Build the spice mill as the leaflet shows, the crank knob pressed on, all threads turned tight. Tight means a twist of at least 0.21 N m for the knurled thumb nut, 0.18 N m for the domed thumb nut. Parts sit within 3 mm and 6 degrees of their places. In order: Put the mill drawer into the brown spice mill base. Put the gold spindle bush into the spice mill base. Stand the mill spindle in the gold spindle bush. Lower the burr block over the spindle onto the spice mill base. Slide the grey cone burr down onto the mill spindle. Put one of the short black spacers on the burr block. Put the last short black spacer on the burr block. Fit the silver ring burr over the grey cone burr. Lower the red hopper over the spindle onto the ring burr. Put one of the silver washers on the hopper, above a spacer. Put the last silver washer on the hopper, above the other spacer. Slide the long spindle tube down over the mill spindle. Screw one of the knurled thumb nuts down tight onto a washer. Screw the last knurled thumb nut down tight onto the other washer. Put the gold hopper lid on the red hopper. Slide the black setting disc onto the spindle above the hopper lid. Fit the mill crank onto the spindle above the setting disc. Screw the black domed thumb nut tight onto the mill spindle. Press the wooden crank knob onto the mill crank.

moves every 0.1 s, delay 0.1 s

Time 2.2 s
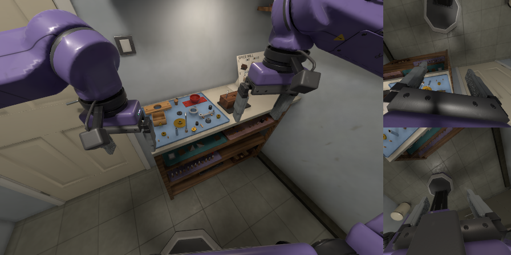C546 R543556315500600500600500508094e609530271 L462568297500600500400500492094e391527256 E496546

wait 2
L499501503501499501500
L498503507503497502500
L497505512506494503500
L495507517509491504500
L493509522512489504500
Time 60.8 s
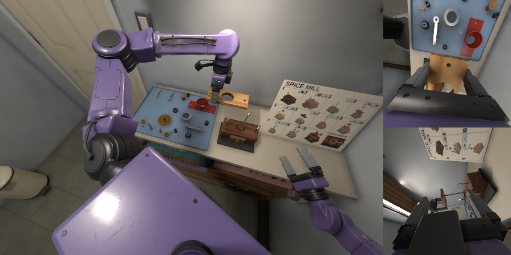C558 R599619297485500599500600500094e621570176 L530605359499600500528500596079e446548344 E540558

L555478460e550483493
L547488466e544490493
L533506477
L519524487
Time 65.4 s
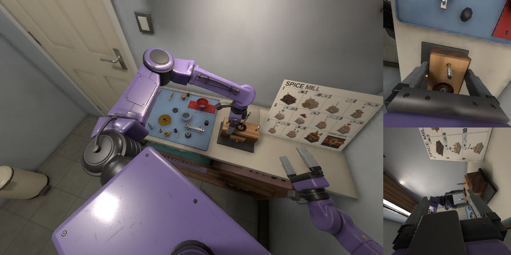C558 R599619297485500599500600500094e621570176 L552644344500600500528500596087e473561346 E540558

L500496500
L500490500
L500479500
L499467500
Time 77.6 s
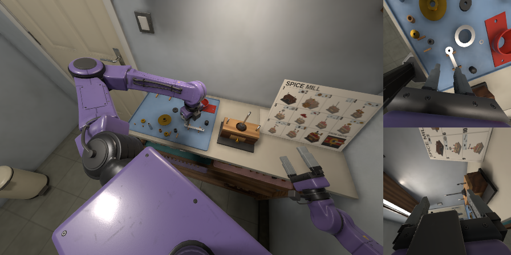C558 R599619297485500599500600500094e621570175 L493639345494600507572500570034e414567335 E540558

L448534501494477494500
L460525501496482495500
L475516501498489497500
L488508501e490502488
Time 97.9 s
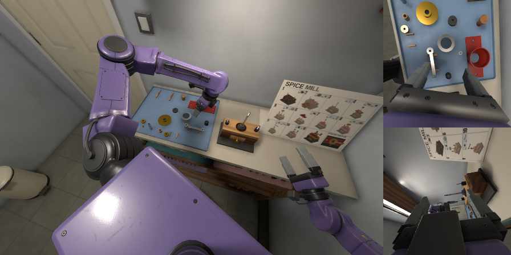C558 R599620297485500599500600500094e621570176 L507632362473594522562499579080e443553345 E540558

L461530520509528508500
L477533512506517505500
L490530506503508502500
L496523502
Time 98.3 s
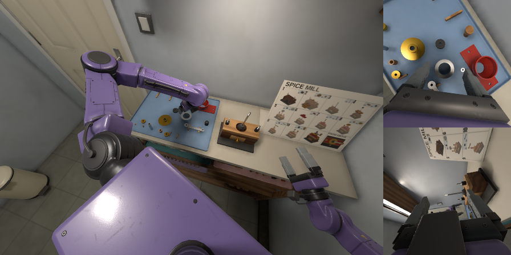C558 R599620297485500599500600500094e622570176 L492642370475587542586500551080e429562342 E540558

L499513500501501500500
L500506500
hold
L500501500
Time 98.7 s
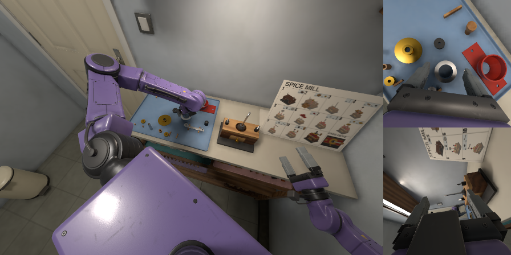C558 R599620297485500599500600500094e621570176 L491648371476587544588500548080e429563342 E540558

hold
hold
L500506500
L499514500
L499524500
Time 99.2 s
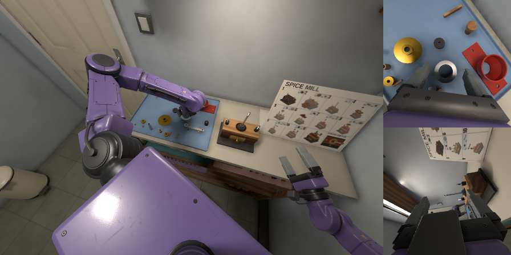C558 R599620297485500599500600500094e621570176 L491648371476587544588500548080e429563343 E540558

L500528500e509511504
L500525500500501500500e510509504
L500518500e505507502
hold
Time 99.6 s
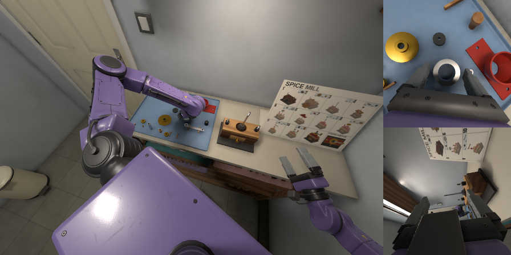C558 R599620297485500599500600500094e621570176 L491657371475586544588501548080e432566344 E540558

L500504500500500500460
L500500500500500500460
L500500500500500500460
L500500500500500500490
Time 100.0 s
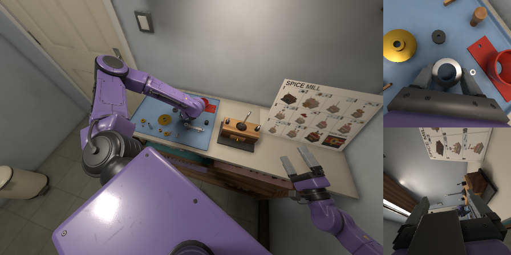C558 R599618297485500599500600500094e621570175 L491658371476586544588500548064e433565344 E540558

L500499500500500500490
L501494499500500500490
L504486498500501500500
L513473495500504500500
L524462491501507500500
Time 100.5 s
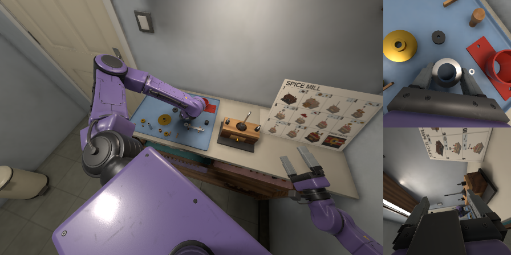C558 R599619297485500599500600500094e621570175 L491656370476587544588500547065e433565344 E540558

L537455485500511500500e515483503
L548453481500514500500e523480504
L555452478500516500500e529480505
L557454477500517500500
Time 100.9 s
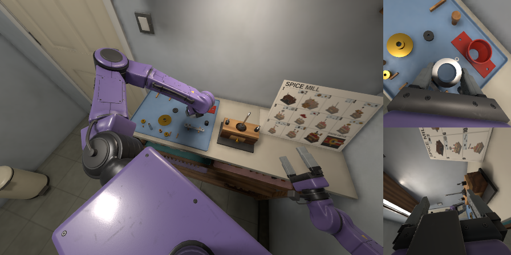C558 R599619297485500599500600500094e621570176 L504642366482587547594500535065e436560345 E540558

L557452477500517500500
L557453477500517500500
L557452477500517500500e537477497
L557453476500518500500
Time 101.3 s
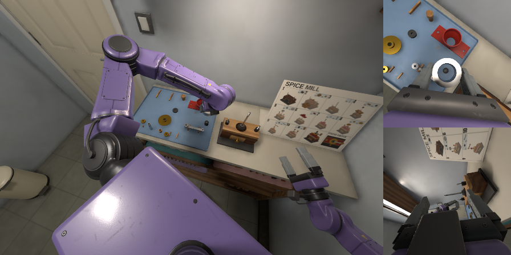C558 R599620297485500599500600500094e621570176 L526624357493587550599501513065e452550345 E540558

L557453476500518499500
L557453476500518499500
L557453476500517499500e535483490
L556454476500517500500e537485488
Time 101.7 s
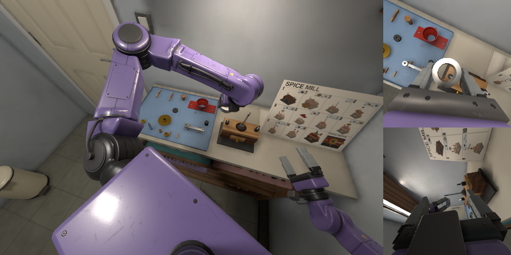C558 R599620297485500599500600500094e621570176 L543610350502587550600501495065e461545343 E540558

L554458478501516499500e535489488
L548467480501515499500e532493489
L536487485500511499500
L522507490500507500500
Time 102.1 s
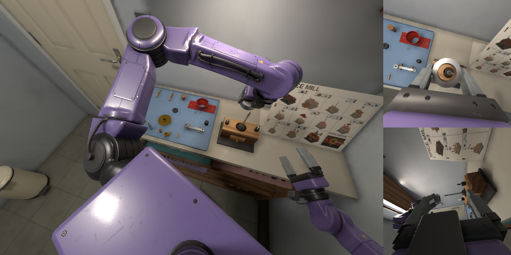C558 R599620297485500599500600500094e621570176 L561597343511587549597501476065e473540339 E540558

L510528496
L503541499e508520506
L500550500
L500553500
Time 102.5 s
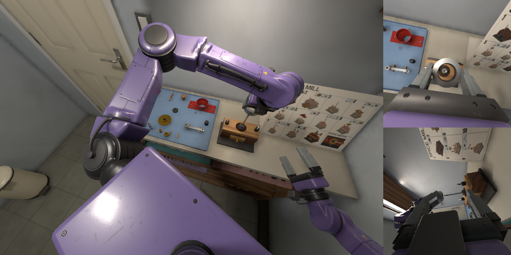C558 R599620297485500599500600500094e621570176 L566606341513587548596501472065e479544339 E540558

L499553500
L499550499e508525504
L499540499
L499528499
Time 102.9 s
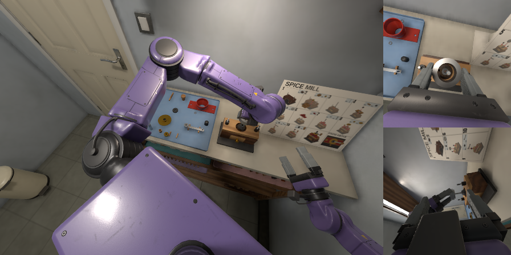C558 R599620297485500599500600500094e621570176 L566624341513587548596501472065e482552341 E540558

L499514500
hold
hold
hold
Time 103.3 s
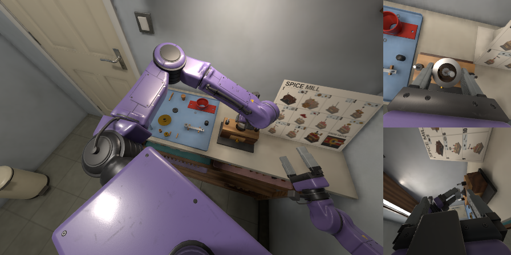C558 R599619297485500599500600500094e621570176 L566630341514587548596501472065e483556341 E540558

L500499500
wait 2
L500500499
L499501499500500499500
L499503499
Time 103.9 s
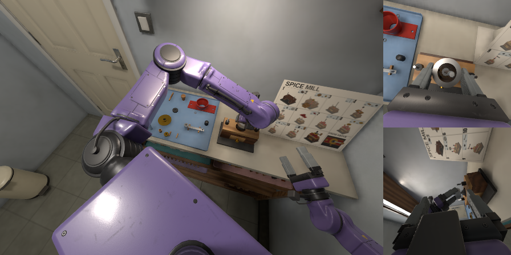C558 R599619297485500599500600500094e621570176 L566630341513587548596501472065e483556341 E540558

L499504500
L500505500
L500506500
L500507499
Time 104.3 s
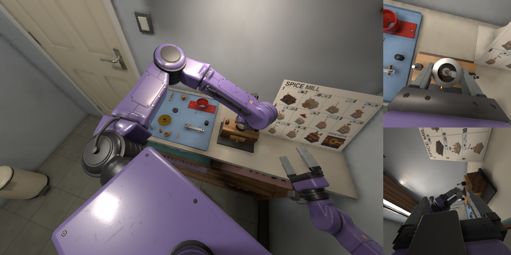C558 R599619297485500599500600500094e621570176 L566632341514587548596500472065e483556341 E540558

L500510499
L499513499
L499515500e500511502
L500513500
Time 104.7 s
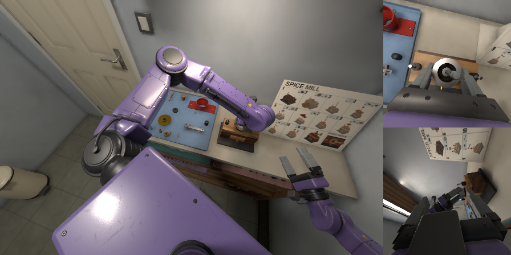C558 R599619297485500599500600500094e621570176 L566636341514587548596500472065e484558341 E540558

L500509500
hold
hold
hold
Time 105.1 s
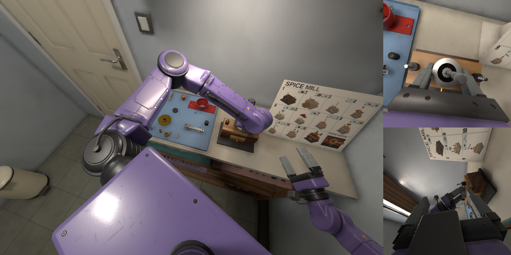C558 R599619297485500599500600500094e621570176 L566639341514586548596500472065e485561342 E540558

L500500499499500500510
L500500499500500500508
hold
hold
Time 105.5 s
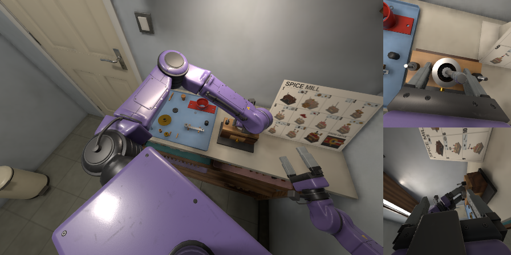C558 R599619297485500599500600500094e621570176 L566639341514587548596500472072e485561342 E540558

L499497500
L499491500
L500479501
L500466500
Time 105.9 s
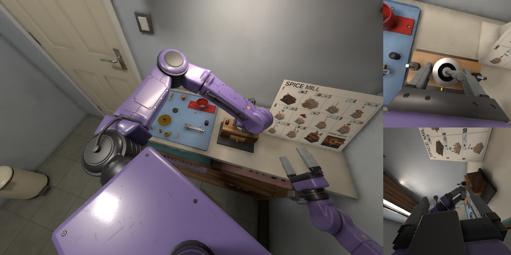C558 R599620297485500599500600500094e621570176 L566637341514586548596500472073e484560342 E540558

L500454500e491478499
L500448500e489477499
L500445500e488476498
L500444500e490474496
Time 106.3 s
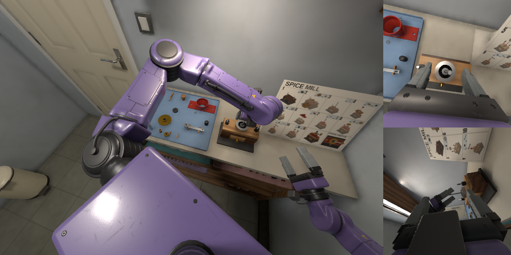C558 R599620297485500599500600500094e621570176 L566622341514586548596500472073e482553342 E540558

L499445500e491474494
L499446501499500500500e491476494
L495456506498498500500
L488472514496496501500
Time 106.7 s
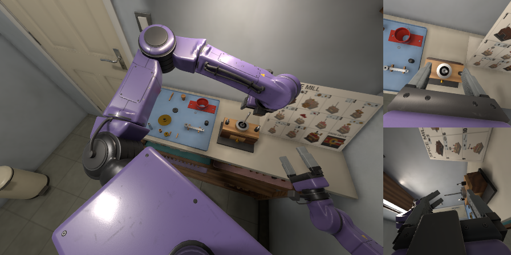C558 R599619297485500599500600500094e621570176 L565603341514587548596500472073e479545340 E540558

L478496524494493502500
L468518535491491503500e473514513
L462533542489489503503e468523516
L458541545487487502500e465528516
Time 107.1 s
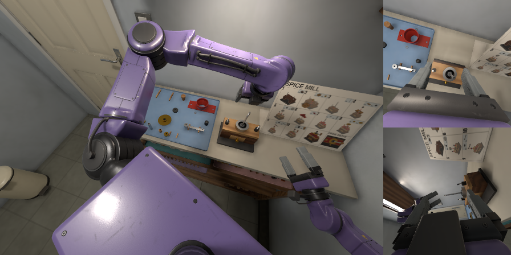C558 R599620297485500599500600500094e621570176 L558602350509590542598500480073e472543341 E540558

L457543545487487502505e466528513
L458543545487487502500
L458543544488487501507
L459543544488487500500
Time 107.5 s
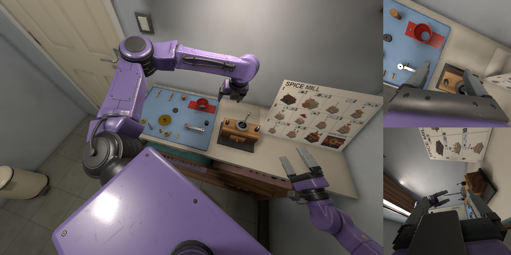C558 R599619297485500599500600500094e621570176 L544617365501596528600500495088e461553346 E540558

L458542544488487500505e475525504
L458542545487487500500e480526503
L459541544487487499500
L461540543488488499500
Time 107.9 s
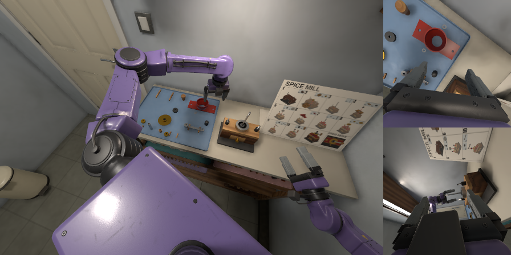C558 R599619297485500599500600500094e621570176 L527633382498599511599500513093e451563348 E540558

L467534537490489498500
L475526528493492499500
L485516517496495499500
L493507508
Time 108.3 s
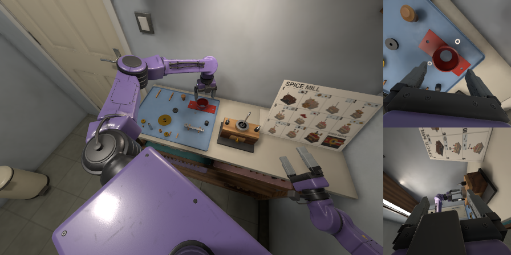C558 R599619297485500599500600500094e621570176 L518643392499600501597500522093e450567348 E540558

L497502503
L499500501
hold
hold
L501506500
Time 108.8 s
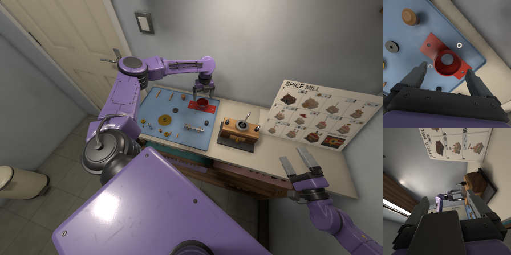C558 R599619297485500599500600500094e621570176 L517644394500600500597500523093e450568348 E540558

L501514500
L501524500
L500529500e505514500
L500526500
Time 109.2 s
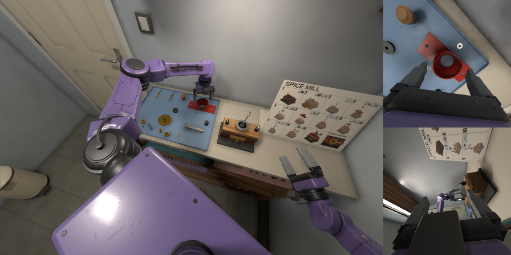C558 R599619297485500599500600500094e621570176 L517649394500600500597500523093e451570348 E540558

L500518500
L500509500
L500504499501499500460
L500501500501499500460
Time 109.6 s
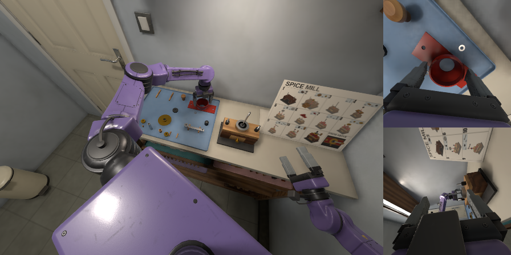C558 R599619297485500599500600500094e621570176 L517655394500600500597500523088e452573348 E540558

L500500500500500500460
L500500500500500500490
L500499500500500500490
L500493500500500500490
L500485500
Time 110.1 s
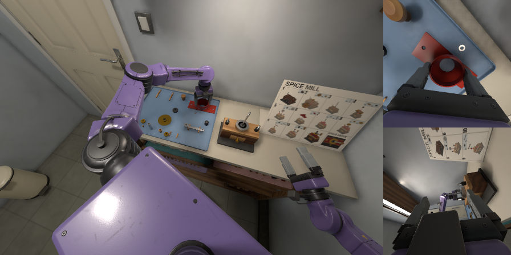C558 R599619297485500599500600500094e621570176 L517655394499600501597500524079e452573348 E540558

L500470500
L502459498
L507449492e493481499
L514447484e497481499
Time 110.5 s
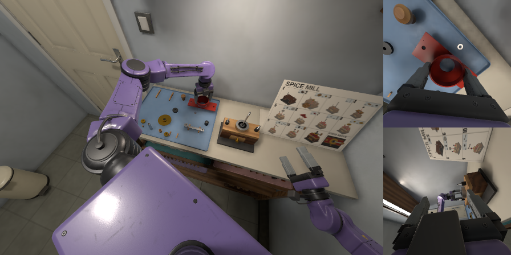C558 R599619297485500599500600500094e621570176 L517647394499600501597500524079e451570348 E540558

L523447474e502481499
L531449465
L537450458
L540450455
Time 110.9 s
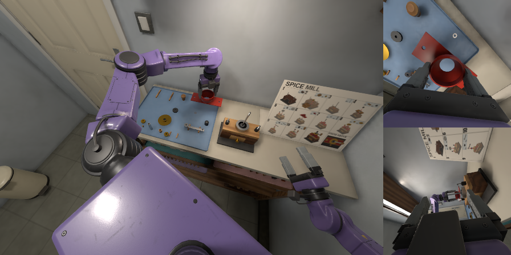C558 R599619297485500599500600500094e621570176 L524630386500600501597500524079e451563347 E540558

L541450454
L541451454e526474494
L540451454e528474492
L540452455e530475490
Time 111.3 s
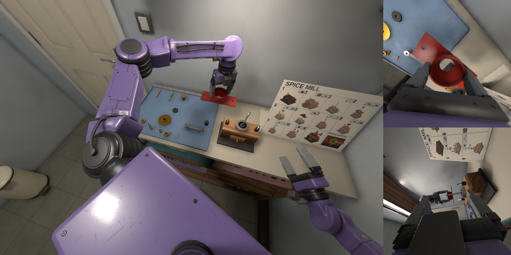C558 R599619297485500599500600500094e621570176 L538613371499600501597500524079e458554346 E540558

L540451455
L539451455
L539451455
L538454456
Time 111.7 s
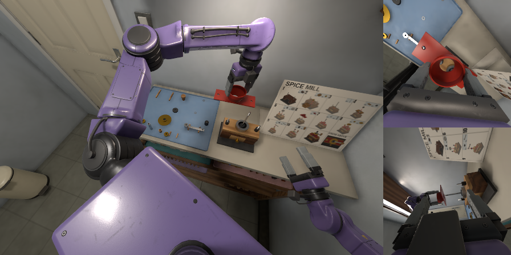C558 R599619297485500599500600500094e621570176 L551597356499600500597501524079e469544342 E540558

L533466462499501499500e532483482
L527482470e525492487
L517505481e515503496
L509524491500500500500e507510502
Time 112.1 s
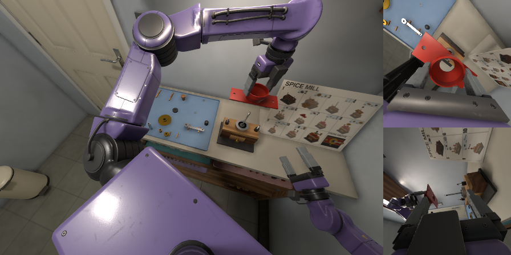C558 R599619297485500599500600500094e621570176 L563584343500600500597500523079e480537336 E540558

L502538497
L500544500
L499547500
L499550500e500523510
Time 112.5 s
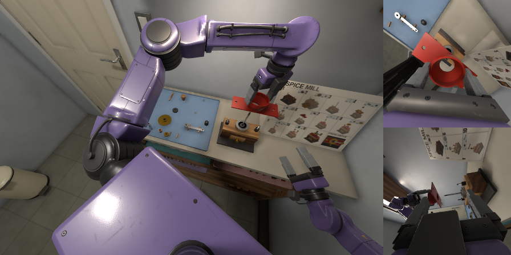C558 R599620297485500599500600500094e621570176 L566595340499600500597501523079e482541337 E540558

L500551499e500525509
L500549499
L500539500
L499528500
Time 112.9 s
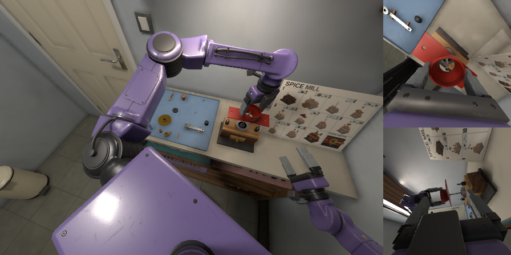C558 R599619297485500599500600500094e621570176 L566614340499600500597501523079e483551340 E540558

L499515499
hold
hold
hold
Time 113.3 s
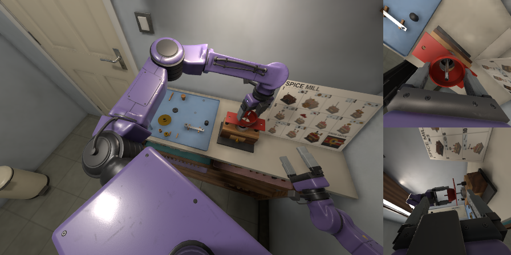C558 R599619297485500599500600500094e621570176 L566620340500600500597500523079e483552341 E540558

L500500501
L500501501
L499503501
L499504500
L499505500
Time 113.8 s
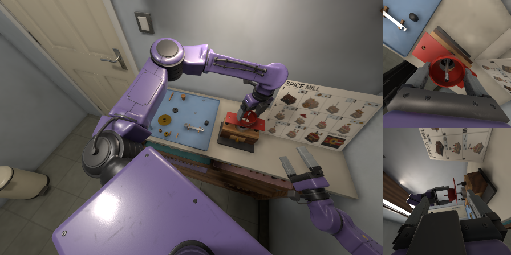C558 R599619297485500599500600500094e621570176 L565620340499600500597501523079e483552341 E540558

L499506500
L499507500
L499509500
L499511500
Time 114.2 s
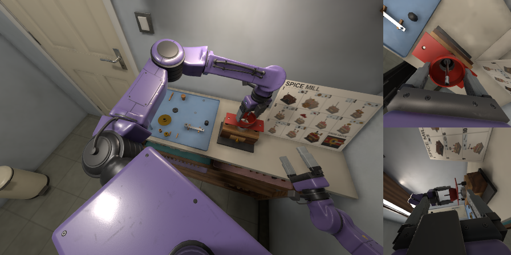C558 R599619297485500599500600500094e621570176 L565622340500600500597500523079e483553341 E540558

L499513500
L499512500
L499508500
L499504500e498506502
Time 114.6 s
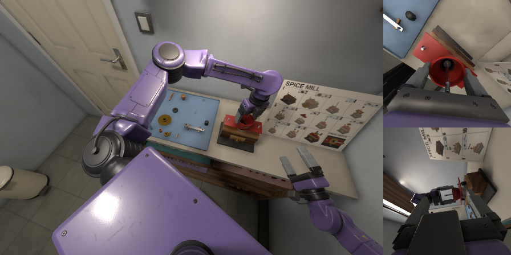C558 R599619297485500599500600500094e621570176 L565627341500600500597500523079e483555341 E540558

Le499503501
hold
hold
L499501500501500500510
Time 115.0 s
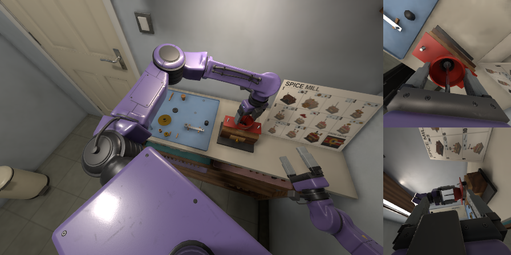C558 R599619297485500599500600500094e621570176 L565628341500600500597500523079e483556342 E540558

L499501500501500500508
hold
hold
L500498500
L500492500
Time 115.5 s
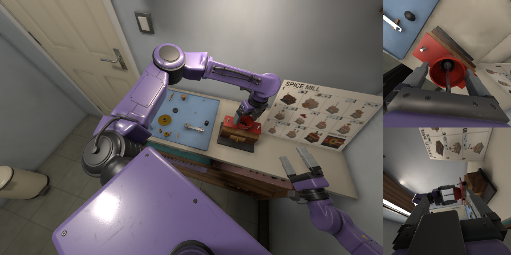C558 R599619297485500599500600500094e621570176 L565628341500600501597500523087e483556342 E540558

L500484500
L499471500
L496463502500499500500e492485499
L488467508500497500500
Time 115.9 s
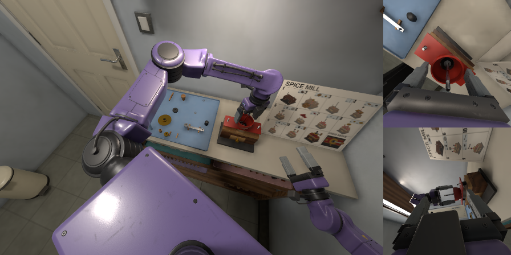C558 R599619297485500599500600500094e621570176 L565622341500600501597500523087e482552341 E540558

L476482516499494500500
L462505526499490500500
L451524534499487500486
L444536539500486500500e450515513
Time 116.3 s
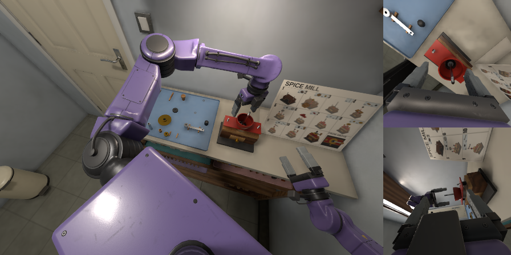C558 R599619297485500599500600500094e621570176 L558616345500600500596500529087e475550343 E540558

L441540540500485500463e449520511
L441541539500485500500e450522508
L441542539500485501480e452522504
L441542539500485501500
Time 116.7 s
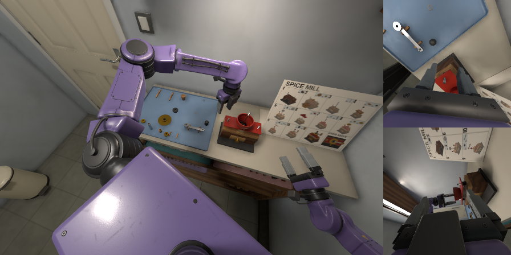C558 R599619297485500599500600500094e621570176 L539629358500600500589500545049e457556347 E540558

L441542540500485501494
L443539539500485500500
L446537536500486500500
L457529528500489500500e476514496
